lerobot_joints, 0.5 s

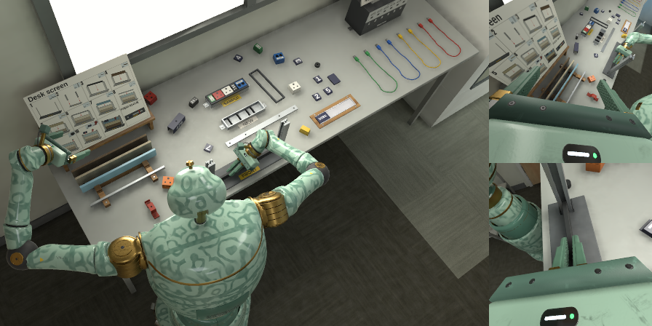R joints 46 60 -59 90 -85 81 -118, 418 -244 791, -17 75 -64, 97 22 0, 9. L joints 83 72 -42 102 -93 89 -49, 518 309 1172, 45 -65 -61, -82 -57 0, 110. Torso joints 278. Base. Camera -414 161 2642, 41 -23 -88, -35 -93 8
{"right_j1.pos": 45.9, "right_j2.pos": 59.6, "right_j3.pos": -58.8, "right_j4.pos": 89.7, "right_j5.pos": -85.1, "right_j6.pos": 81.5, "right_j7.pos": -118.3, "right_grip.pos": 8, "left_j1.pos": 83.2, "left_j2.pos": 72.4, "left_j3.pos": -41.9, "left_j4.pos": 102.4, "left_j5.pos": -92.7, "left_j6.pos": 88.7, "left_j7.pos": -49.0, "left_grip.pos": 100, "t1.pos": 278.2, "forward.pos": 0.0, "left.pos": 0.0, "turn_left.pos": 0.0}

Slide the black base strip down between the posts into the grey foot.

{"right_j1.pos": 46.0, "right_j2.pos": 59.5, "right_j3.pos": -58.8, "right_j4.pos": 89.6, "right_j5.pos": -85.2, "right_j6.pos": 81.5, "right_j7.pos": -118.3, "right_grip.pos": 21, "left_j1.pos": 83.2, "left_j2.pos": 72.4, "left_j3.pos": -41.9, "left_j4.pos": 102.4, "left_j5.pos": -92.7, "left_j6.pos": 88.7, "left_j7.pos": -49.0, "left_grip.pos": 100, "t1.pos": 278.2, "forward.pos": 0.0, "left.pos": 0.0, "turn_left.pos": 0.0}
